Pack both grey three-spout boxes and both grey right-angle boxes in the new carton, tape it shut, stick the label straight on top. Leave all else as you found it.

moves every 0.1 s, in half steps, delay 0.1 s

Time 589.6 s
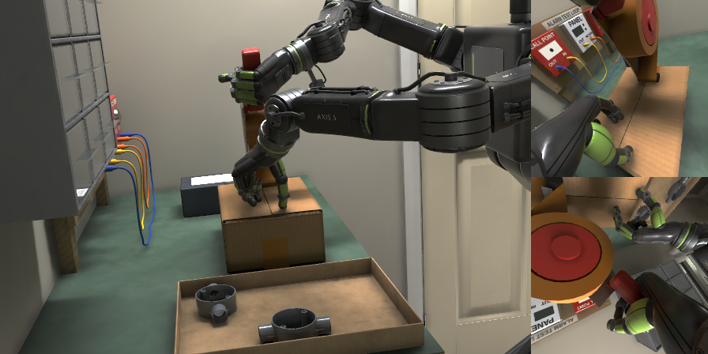C514 R478529557402497521482561423000t514522627i520529600m506532576r492527573l482527577e552495634 L495580532513597520579502438048t515484624i523422625m507421625r490460566l478461560e560533452

R500500500 L506508499
R501500490 L507494493
R503500480 L508476483
R505500474 L514462457500498500500m500500501
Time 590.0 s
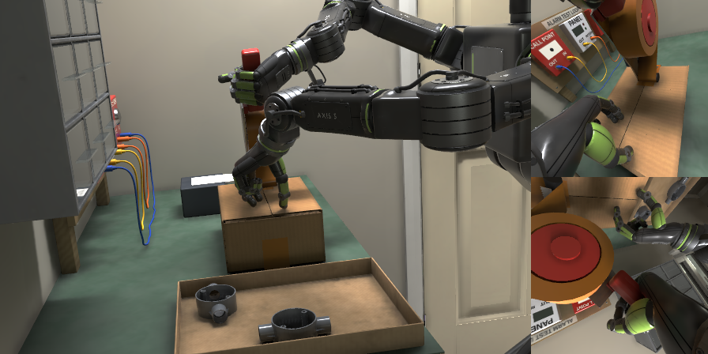C514 R478529556402497521482561423000t514522627i520529600m506532576r492527573l482527577e552495633 L496579531514597519579501438050t515485624i523422625m506418627r490460566l478461560e560533452

R508500471 L519456432501498504500m500503499e540480453
R510500457 L525462413501498504500
R509500443 L527468403501498506500
R509500433496500501500 L527474399501498506500m500501499
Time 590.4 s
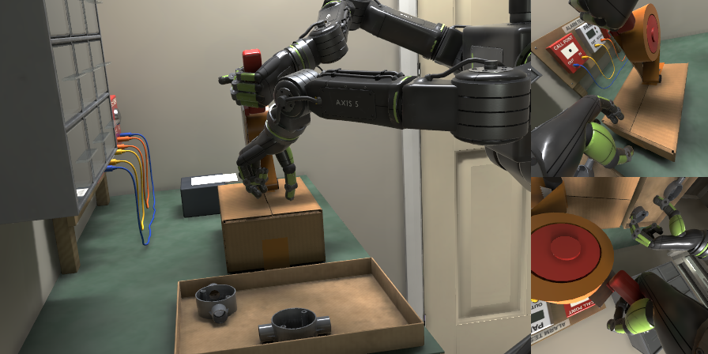C514 R479529548402497521482562423000t514522627i520529600m506532576r492527573l482527577e550495627 L500571515511597520580504440048t515485624i523422625m506421626r490460566l478461560e568529442

R509500431 L525478398501498506500
R511500433e493504432 L525478398501496506500
R511500433496500501500e497504433 L525476400501496506500
R511498433e497508433 L527474403501498506500
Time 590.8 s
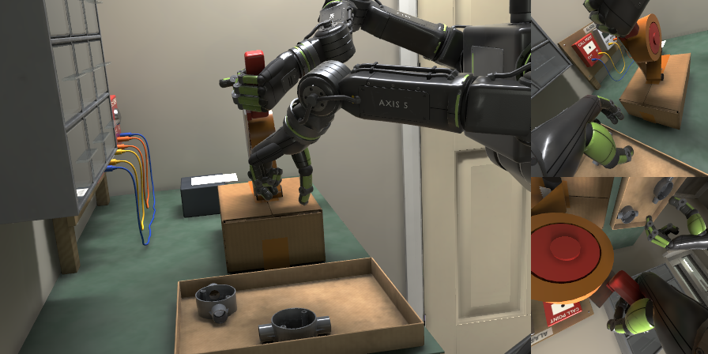C514 R481529532402497521482561423000t514522627i520529600m506532576r492527573l482527577e548495613 L504566492505597522581509442048t515485624i523422625m506422625r490460566l478461560e584530431

R509498433494500501500 L524476404499498506500
R509500433e494532439 L520480420499498506500
R508500435e490550440 L516484438499498504500
R508500437e491554442 L510490467
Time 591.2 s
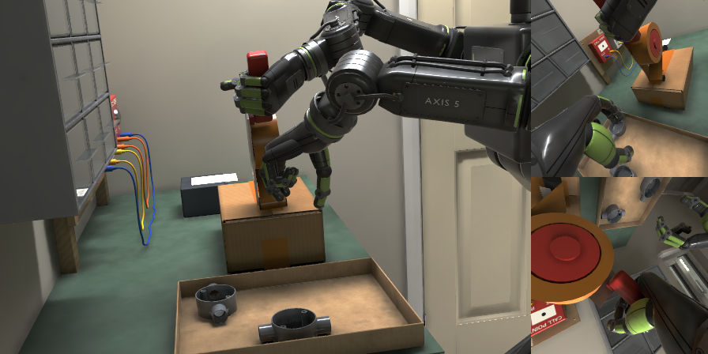C514 R482529517402498521482560422000t514522627i520529600m506532576r492527573l482527577e547498599 L509562472499598522581513443048t515485624i523422625m506422625r490460566l478461560e597530425

R508500439e496554441 L503494492500500502500
R508504440500500502500e500558437
R507510446506500503500e508546437
R507514459514500504500e513534443
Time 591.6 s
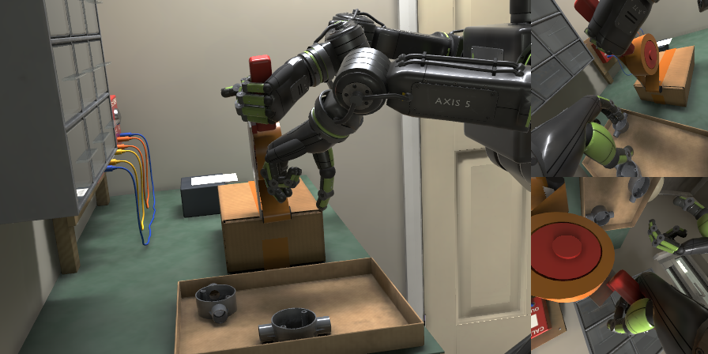C514 R483531503402498521482560422000t514522627i520530601m506532576r492527573l482527577e546510587 L509561469498597522581514443048t515485624i523422625m506422625r490460566l478461560e600529424

R510520473520500503500e512536453
R507520491518500502500e508526473
R501518506512500502500e503510490
R501520510506498499500e498512498
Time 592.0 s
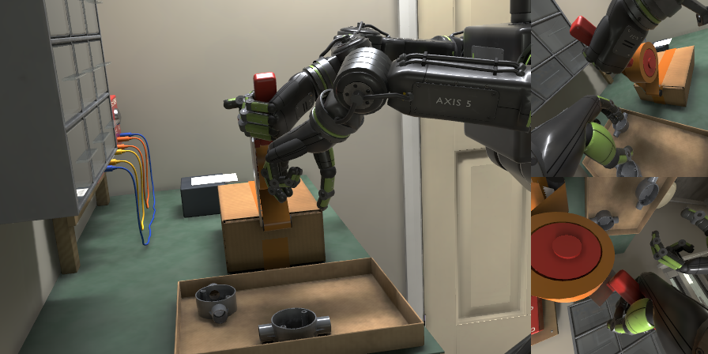C514 R484535498402493521480568429000t514522627i520530601m506532576r492527573l482527577e548517578 L510561469498597522581514443048t515485624i523422625m506422625r490460566l478461560e600529424

R501522508e496524499
R503520506502500498500e498524500
R503512504e500520498
R502502500500500498500
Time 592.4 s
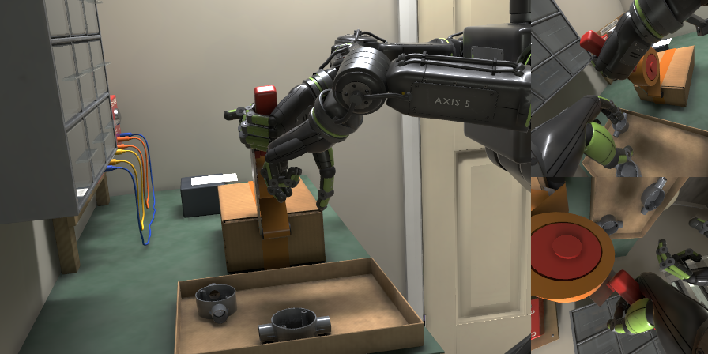C514 R484540499402493520481569430000t514522627i520530601m506532576r492527573l482526577e547521579 L509561469498597522581514443048t515485624i523422625m506422625r490460566l478461560e600529424

R500492498496500498500 L502498502
R503480494490500499500
R505466493488500498500
R503444504484500498500e501472508
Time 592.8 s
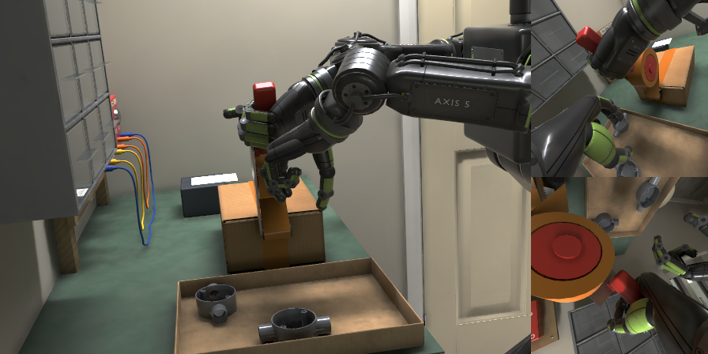C514 R484538497402495521481565427000t514522627i520530601m506532576r492527573l482526577e547522578 L509561469498597522581514443048t515485624i523422625m506422625r490460566l478461560e600530424

R504424519480500497500e495464522
R500414532476500497500e493460535
R497418536476500497500e497450538
R499448524e501464520
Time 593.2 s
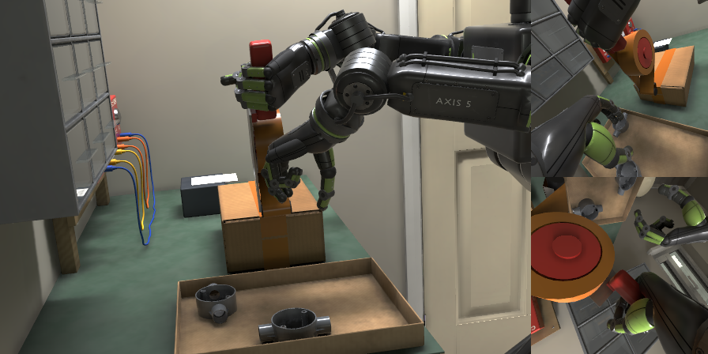C514 R484523501402499521482553417000t514522627i520530601m506532576r492527573l482526577e546515583 L510562469498597522581514443048t515485624i523422625m506422625r490460566l478461560e600529424

R503480508496500498500e504482502
R504498501500500498500
hold
hold
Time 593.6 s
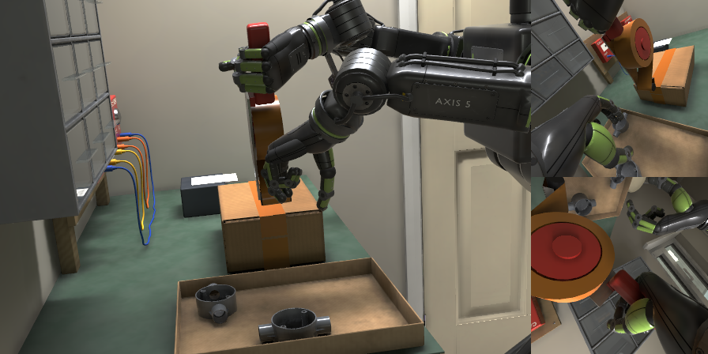C514 R484519503402501521482550415000t514522627i520530601m506532576r492527573l482526577e546509587 L509562469498597522581514443048t515485624i523422625m506422625r490460566l478461560e600530424

hold
R503496506 L503496506
R503496508 L503496506
hold
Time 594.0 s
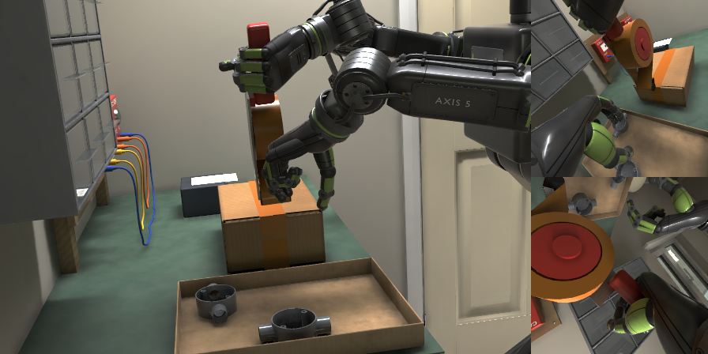C514 R484519503402501521482550415000t514522627i520530601m506532576r492527573l482526577e546509587 L510561470498597522581514443048t515485624i523422625m506422625r490460566l478461560e600530424

hold
L502496502
hold
R505496511497504496500
R506498533485512488500e498494518
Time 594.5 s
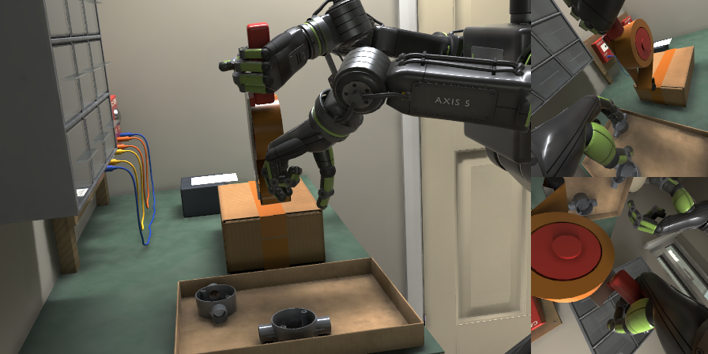C514 R484519504402501521482550415000t514522627i520530601m506532576r492527573l482526577e546509588 L509561470498597522581514443048t515485624i523422625m506422625r490460566l478461560e600529424

R506500559473520478500e495482536
R505500583461528471500e495474556
R508500598454536466500e494484566
R507504604452540466500e491502567
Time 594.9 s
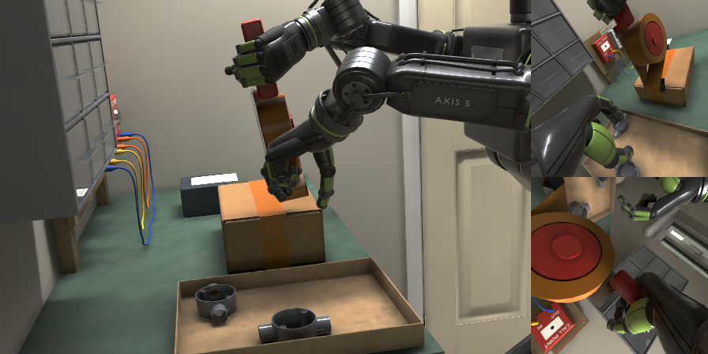C514 R485520518409523534474532409000t514522627i520530601m506532576r492527573l482526577e545506596 L509561470498597522581514443048t515485624i523422625m506422625r490460566l478461560e600529424

R509508604452542466500e491514569
R509512602452544468500e493520570
R511514604453546470500e497524572
R512518606453546470500e499530570
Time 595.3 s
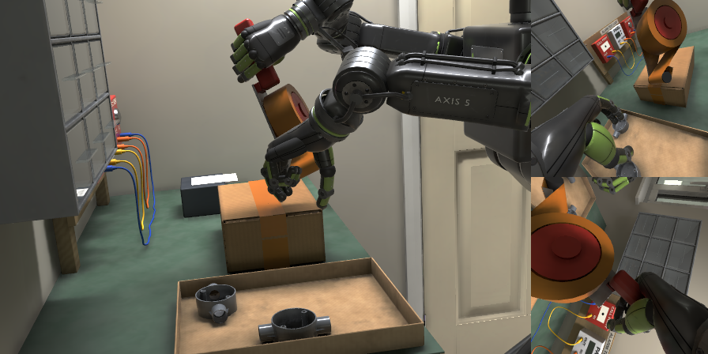C514 R487524541432558545450507414000t514522627i520530601m506532576r492527573l482526577e543508612 L509561470498597522581514443048t515485624i523422625m506422625r490460566l478461560e600529424

R512520606455548470500e503532571
R514524607457550472500e509532574
R519530605459550475500e513536574
R521534604461550477500e518540577
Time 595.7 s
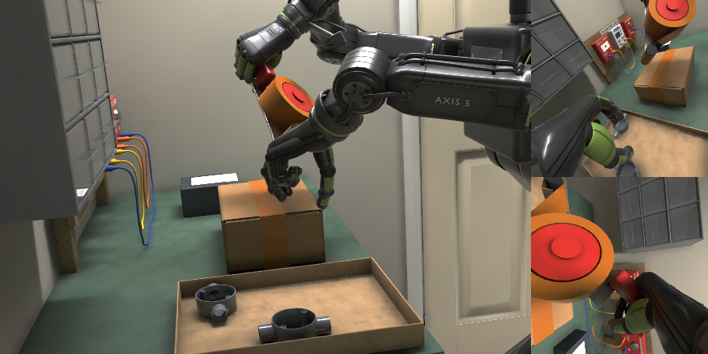C514 R491531564461583541423495437000t514522627i520530601m506532576r492527573l482526577e544515629 L509561470498597522581514443048t515485624i523422625m506422625r490460566l478461560e600529424

R521536602462550479500e524540578
R523540602464552481500
R527542600466552482500
R530544599470550484500
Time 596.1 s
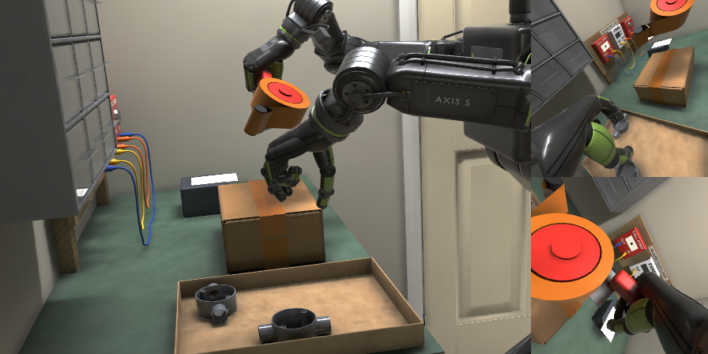C514 R496541586487596526404494472000t514522627i520530601m506532576r492527573l482526577e549524646 L509561470498597522581514443048t515485624i523422625m506422625r490460566l478461560e600529424

R530546595472550486500
R530550595472550486500
R532552593473548488500
R535554591475550489500e568526569
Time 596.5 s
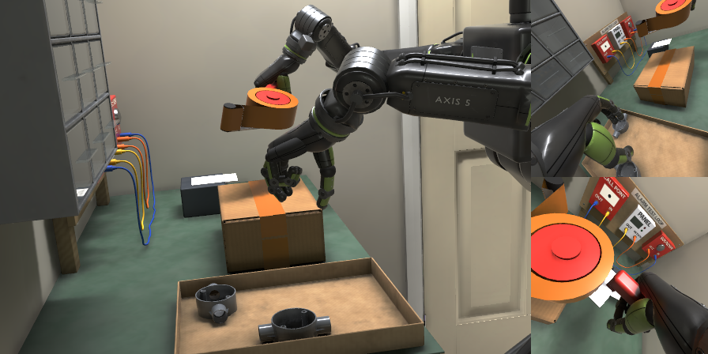C514 R503553606503600507401503510000t514522627i520530601m506532576r492527573l482526577e559533661 L509561470498597522581514443048t515485624i523422625m506422625r490460566l478461560e600529424

R537556589477550491500 Le498498500
R539556588479548491500
R539556586481548493500 L502496502500500500500
R539560586483548494500
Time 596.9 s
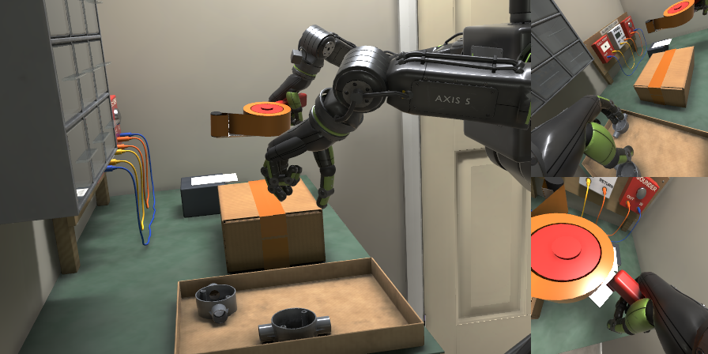C514 R511566625510599488412514545000t514522627i520530601m506532576r492527573l482526577e575537675 L510561470498597522581514443048t515485624i523422625m506422625r490460566l478461560e600529424

R540558584484548496500 L502498500
R540558582486548496500
R542560580488546496500
R542560580488546498500
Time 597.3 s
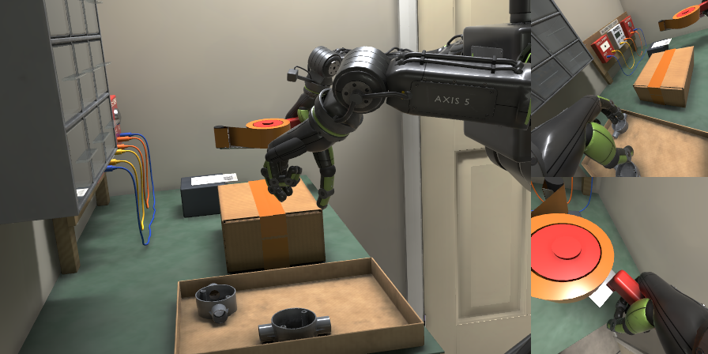C514 R520581643507596475434524572000t514522627i520530601m506532576r492527573l482526577e592538684 L510561470499597522581514443048t515485624i523422625m506422625r490460566l478461560e600529424

R542562580490548499500
R542562580492548499500
R541564574494544499500
R533564555496532501500
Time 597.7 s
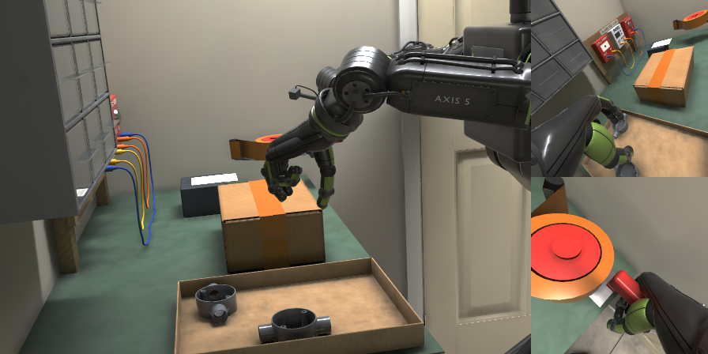C514 R528596660500594467465531588000t514522627i520530601m506532576r492527573l482526577e606534688 L510561470499597522581514443048t515485624i523422625m506422625r490460566l478461560e600529424

R520564535498520502500
R510562515500510502500
R503556504 L502498498
R502546500
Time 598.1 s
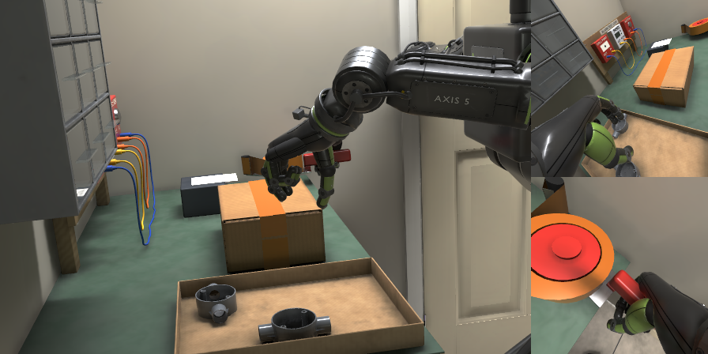C514 R532611667496594465477533592000t514522627i520530601m506532576r492527573l482526577e609534688 L510561470499597522581514443048t515485624i523422625m506422625r490460566l478461560e600529424

R502530500
R502512498
hold
hold
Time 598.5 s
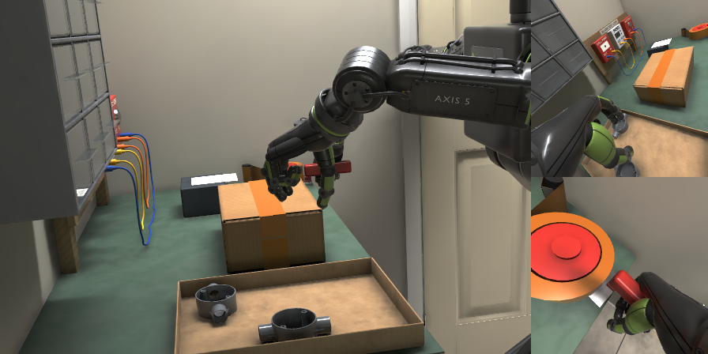C514 R532617667495594466477532592000t514522627i520530601m506532576r492527573l482527577e607536688 L510561470499597522581514443048t515485624i523422625m506422625r490460566l478461560e600529424

hold
Rt501496500i500513515m500504521r498510524l499510516
Rt502504499i500527523m498531550r496532548l490535533
Rt502522494i500516516m498529545r496532543
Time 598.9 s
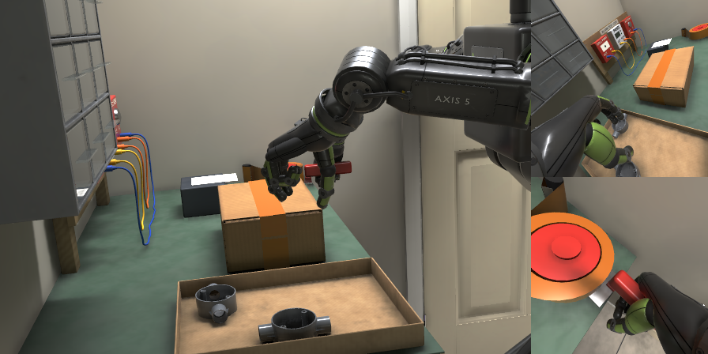C514 R532617666495594466476532592000t515521627i520537611m506533589r491531588l481531587e607536688 L510561470499597522581514443048t515485624i523422625m506422625r490460566l478461560e600529424

Rt501523494i500495498m499519520
Rt503528485i500505500m500512501r499525504l499525502
Rt502510493i499493501m501484498r499493501l498499501
Rt501499498i497485499m501480498r500483500l501483499
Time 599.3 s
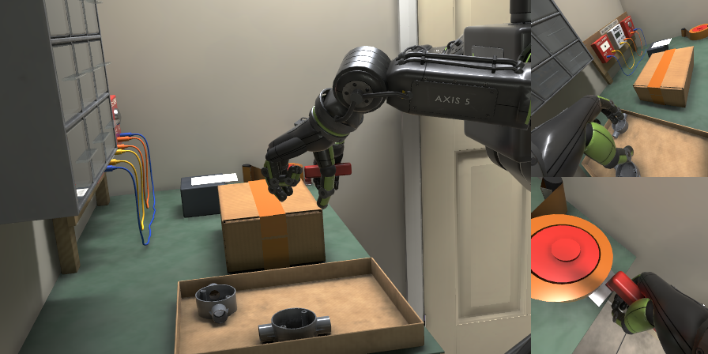C514 R532617666495594466477532592000t515544620i522553621m504561623r487568622l472571610e607536688 L510561470499597522581514443048t515485624i523422625m506422625r490460566l478461560e600529424

R502500500498500502500t500477506i500507504m499508502r500500499l500492500
Rt500471505i501530501m500531503r501518499l502517499
Rt500473503i500530498m498527502r500519500
Rt500481500i499524496m499514499r501511499l501513499
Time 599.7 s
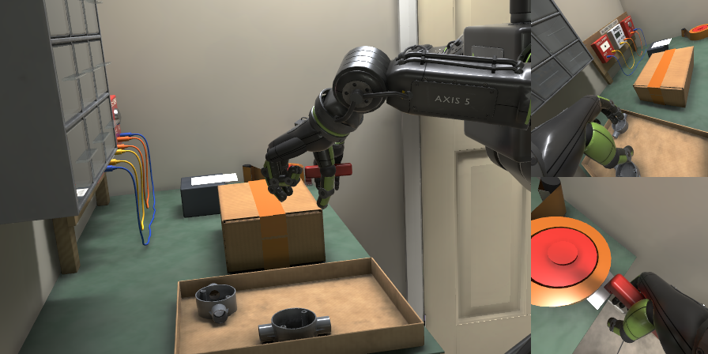C514 R532617666494593465476533592035t515519624i522568628m505570627r487568622l471569611e608536688 L510561470499597522581514443048t515485624i523422625m506422625r490460566l478461560e600529424

Rt500498500i499505498r501507499l501507499
Rt500504500m500503499r500507500l501506499
Rt500506500m500502500r500505500
hold
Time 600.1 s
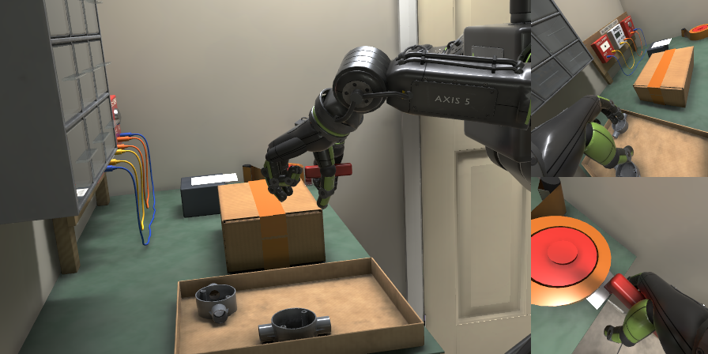C514 R532617666494593465476533591052t515512624i521580625m504578625r487579622l473580609e608536688 L510561470499597522581514443048t515485624i523422625m506422625r490460566l478461560e600529424

Rl500501500
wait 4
R501498496
R499500494
hold
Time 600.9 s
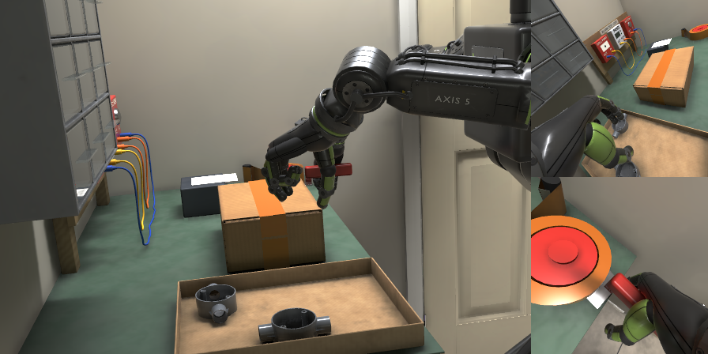C514 R532617666494593465476533591050t516514624i521579625m504579625r488580622l473582609e608536688 L510561470499597522581514443048t515485624i523422625m506422625r490460566l478461560e600529424

R500498500
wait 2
R504490502504502499500
R503480508510504497500
R502468512517506494500
